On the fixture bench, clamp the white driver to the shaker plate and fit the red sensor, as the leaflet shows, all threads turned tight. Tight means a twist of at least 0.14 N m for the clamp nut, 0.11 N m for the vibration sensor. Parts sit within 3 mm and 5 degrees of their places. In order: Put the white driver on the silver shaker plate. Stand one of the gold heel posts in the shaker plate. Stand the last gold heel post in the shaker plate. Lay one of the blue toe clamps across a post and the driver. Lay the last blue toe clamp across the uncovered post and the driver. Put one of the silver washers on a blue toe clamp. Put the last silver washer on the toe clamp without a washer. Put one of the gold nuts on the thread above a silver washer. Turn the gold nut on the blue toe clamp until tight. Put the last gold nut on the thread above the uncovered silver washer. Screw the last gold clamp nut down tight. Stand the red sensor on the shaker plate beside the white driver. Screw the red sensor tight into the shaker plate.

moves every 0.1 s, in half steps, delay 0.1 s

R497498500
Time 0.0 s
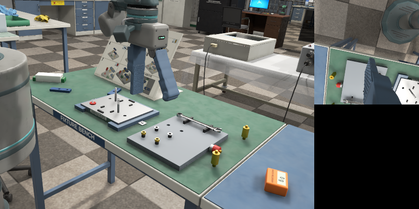C523 R493553407500600500431500572090e433417422

E500491
E500471
E500450
E500443
E500457
hold
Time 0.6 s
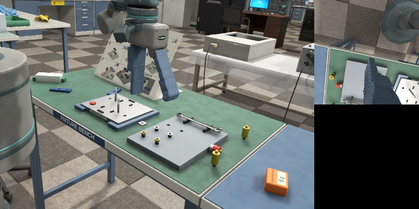C523 R493553407500600500431500572090e433417422

hold
hold
hold
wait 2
B500499500
B498493500
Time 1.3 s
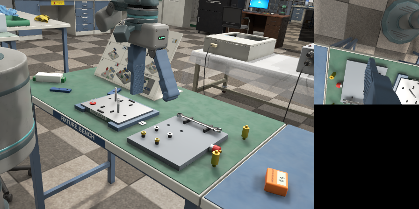C523 R493553407500600500431500572090e433417422

B495480500
B491466500
B488453500
B486445500
B485440500
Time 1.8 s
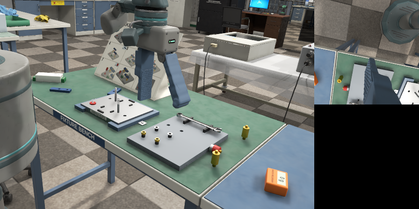C523 R501553393500600500431501572090e442417405

B485439500
B485442500
B487449500
B490460500
B493473500
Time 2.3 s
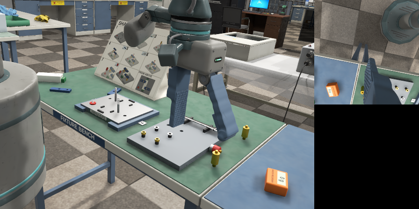C523 R517553365500600500431500572090e456417381

B497487500
hold
hold
hold
hold
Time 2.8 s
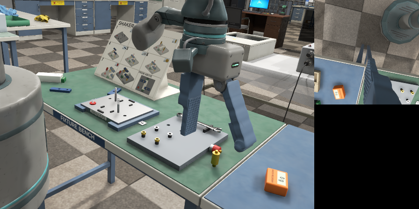C523 R518552364500600500431500572090e458417378

hold
hold
hold
R478498532500502500472
R458502562500504500500
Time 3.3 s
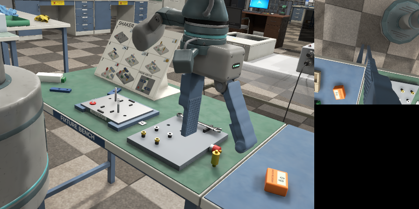C523 R517553365500600500431500572090e457416379

R443506587500504500500
R438510593500506500500
R438514595500506500500
R437514594500506500500
R435514595503508500500
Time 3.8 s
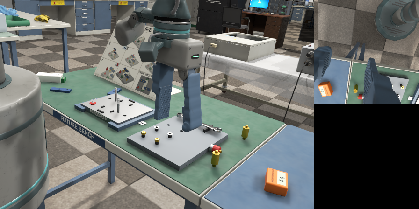C523 R504556386500600499434501575062e451412390

R436514595503508500500
R436514595502508501500
R438514596502508501500
R437516596503510500500
R437516595503510500500
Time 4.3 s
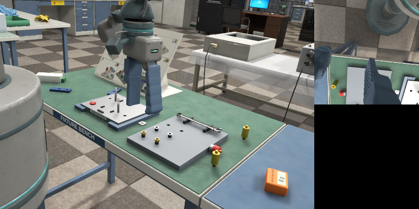C523 R487561413501600499441501581062e447411402

R437516595502510501500
R436516597502510501500
R438516598502510501500
R439514596503510499500
R439514596504512500500
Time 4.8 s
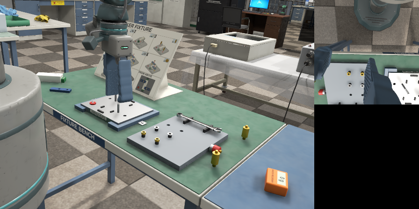C523 R473565436501600498448502585062e443413418

R437516595503512502500
R440516597502512501500
R439516596502510501500
R438516598502510501500
R439516597504512502500
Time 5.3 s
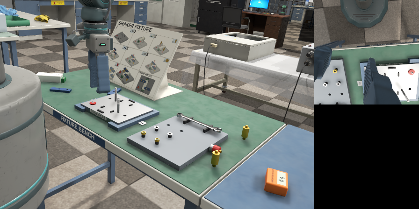C523 R457569460501600498457502590062e436417435

R440516598504512502500
R440516596502512501500
R440516596502512501500
R440516597502512501500
R441516597504512501500
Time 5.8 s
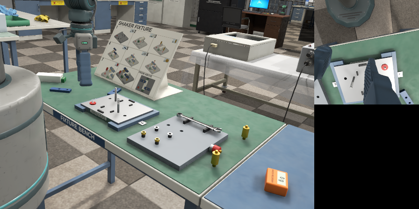C523 R442574485501600499467501594062e427424451

R439516597504510501500
R440516596502510501500
R440516595502510501500
R442516596502510501500
R440514594502510501500
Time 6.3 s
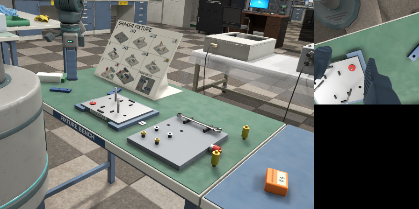C523 R425579513501600499477501597062e417434464

R440516595501510502500
R440516595503510503500
R442516594504510501500
R442514595502510500500
R440514594502508500500
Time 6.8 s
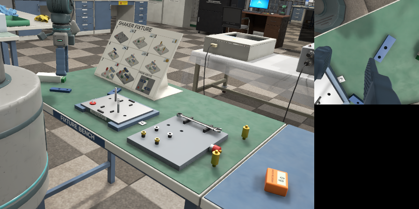C523 R411583535500600499485501599062e408448476

R440516594502508500500
R441516593502508500500
R441516594502506500500
R440516595504506500500
R443520591504506500500
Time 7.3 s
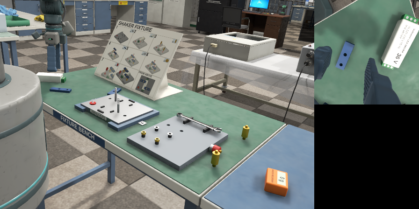C523 R393588563501600499493501600062e399468486

R452532576
R464542558502504502500
R480530531
R495510510
hold
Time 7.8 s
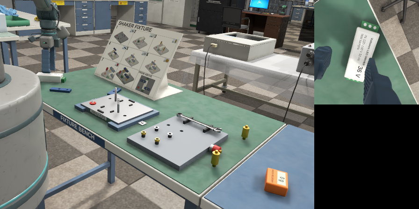C523 R385595576500600499496501600062e395489491

R502496496
hold
hold
R500496496
R500494494
hold
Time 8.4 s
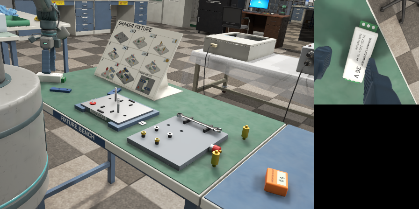C523 R385595576500600500496500600062e395488491

hold
hold
R496514504
R492532510500502502500
R492542506
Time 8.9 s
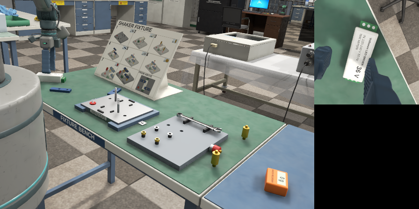C523 R385597576500600499496501600062e395493491

R498534500
R498540488
R498542484498500502476
R499542480
hold
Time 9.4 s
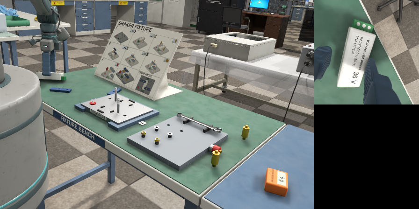C523 R385598579499600502497498600062e395496492

hold
hold
hold
R498540476494500502493
R498540476494500502504
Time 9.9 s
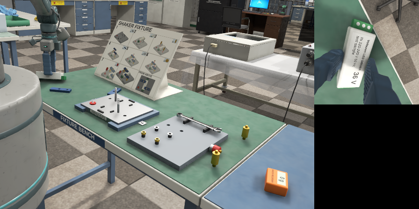C523 R385599579499600503497497600043e395496492

hold
hold
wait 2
R498518476
R498492476
R498452482496498502500
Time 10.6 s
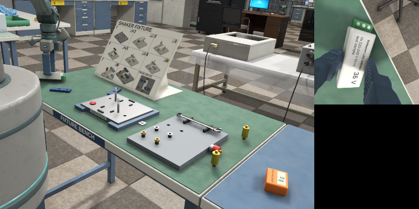C523 R384598577499600501496499600039e395493491

R502412490498492500500
R513392486500488500500
R513432483500492500500
R509474489
hold
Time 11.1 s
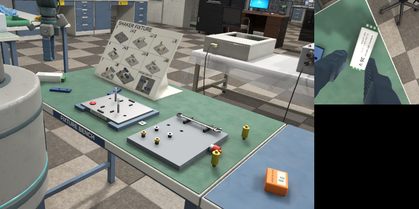C523 R386582575499600500491500600037e396478489

hold
hold
R496518502500502500525
R489540511500506500500
R487560515500506500500
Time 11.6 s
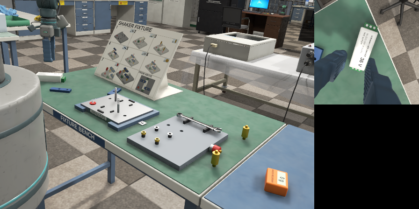C523 R385588577499600499493500600043e395484490

R489556513502506500500
R494536504
hold
hold
hold
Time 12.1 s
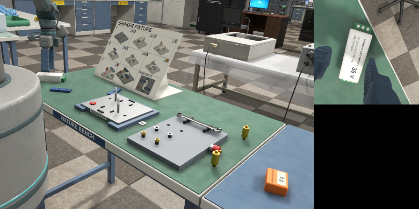C523 R383594579499600500495500600062e394492491

hold
hold
R500520500500500498500
R502540502
R500546496
R500532492
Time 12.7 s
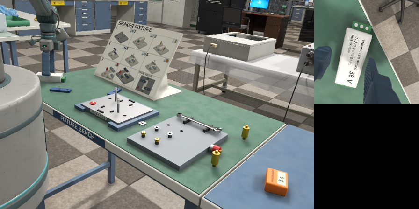C523 R384601579500600500495500600062e394500492

R501518488
R501508488
hold
hold
hold
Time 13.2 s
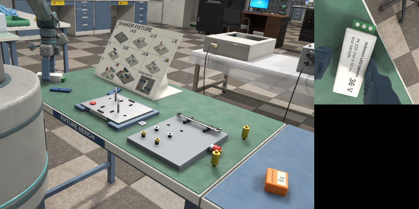C523 R384604578499600500495500600062e394500492

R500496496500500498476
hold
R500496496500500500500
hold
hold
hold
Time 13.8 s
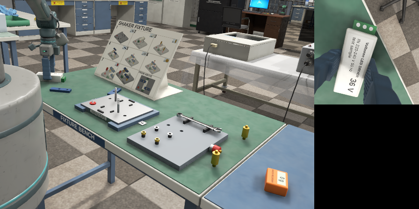C523 R384604578500600500495500600044e394500492

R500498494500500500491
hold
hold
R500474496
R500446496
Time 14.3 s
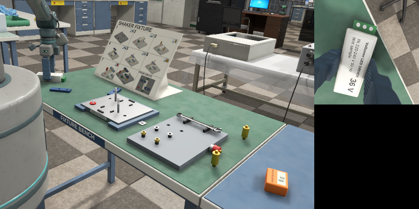C523 R384603578500600500495500600044e394499492

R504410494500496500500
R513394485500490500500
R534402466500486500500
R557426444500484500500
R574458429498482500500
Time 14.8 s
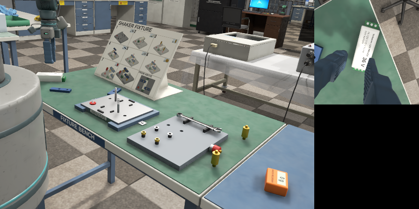C523 R390582572500600501486499599036e398473487

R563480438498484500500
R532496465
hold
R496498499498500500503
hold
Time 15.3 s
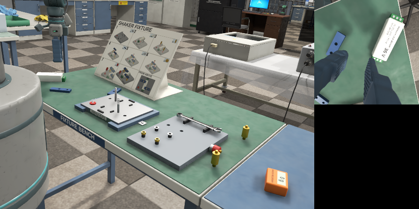C523 R398580564500600500479500598036e402464484

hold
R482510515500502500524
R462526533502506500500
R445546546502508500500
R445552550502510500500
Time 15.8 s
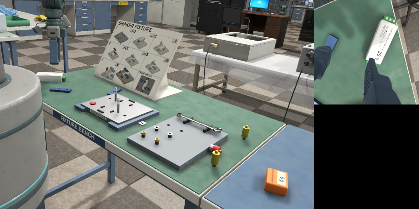C523 R392585571500600500482500598063e398474488

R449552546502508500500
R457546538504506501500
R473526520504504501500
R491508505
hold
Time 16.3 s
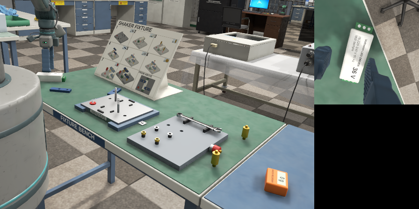C523 R383594579500600501487499599063e394492491

hold
R500520500
R500542502500500498500
R500550498
R499534494
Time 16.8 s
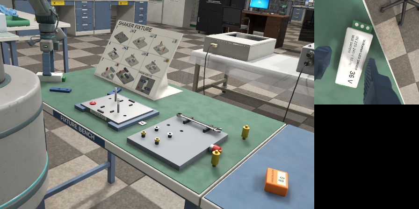C523 R383603580501600501487499599063e393500492

R501518488
R501508488
hold
hold
hold
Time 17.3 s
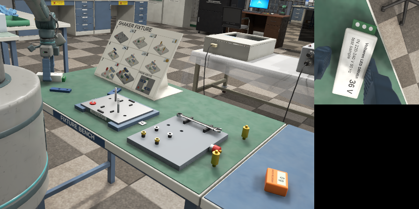C523 R383605579501600501487499599063e393500492

R500496496500500500468
hold
hold
hold
hold
hold
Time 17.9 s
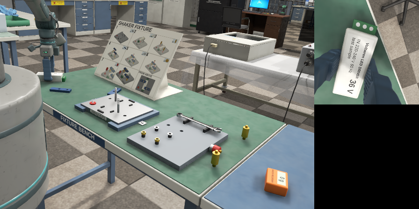C523 R383605579501600501487499599044e393501492

hold
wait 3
R499494494
hold
hold
hold
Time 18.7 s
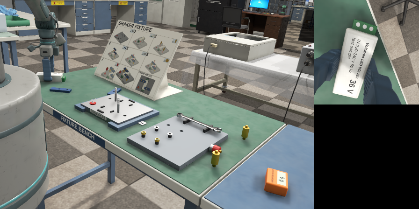C523 R383605578501600501487499599044e393500492

R500490496
R500484496
R500478496
R500476496
R500478496
hold
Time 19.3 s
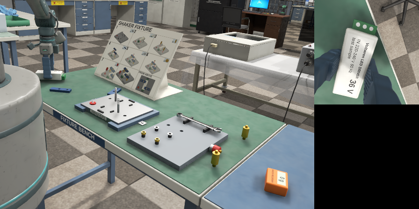C523 R383601578501600501487499599044e393496492

hold
hold
R500472496
R501446494
R507414489500496500500
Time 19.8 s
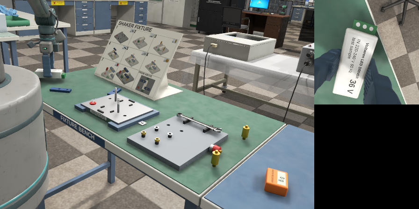C523 R383596578501600501487499599044e394492491

R519404478500492500500
R544414459500488500500
R566442437498486500500
R580470424498484502500
R583486421498482502500
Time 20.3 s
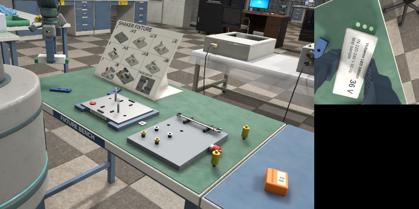C523 R396580567500600502476498597044e400465485

R583496419498480500500
R582496418498478499500
R584494419498478499500
R584494420496478499500
R584496420496478499500
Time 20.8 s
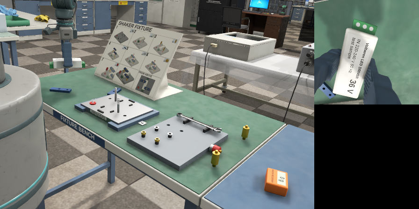C523 R415580549499600502460498592044e412450477

R582496421498478499500
R583494421498478499500
R583494421497478501500
R584496420497478501500
R582496420498480499500
